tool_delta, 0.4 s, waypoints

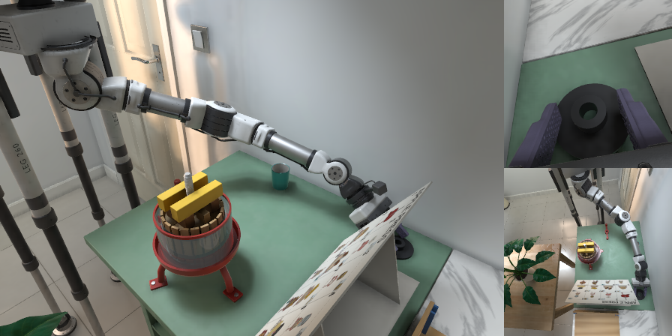R 347 620 598, 61 56 -56, -68 0 -73, 56. Base. Camera 646, -1 55 83, 100 2 0

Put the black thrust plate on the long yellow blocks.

R497500502500500500500
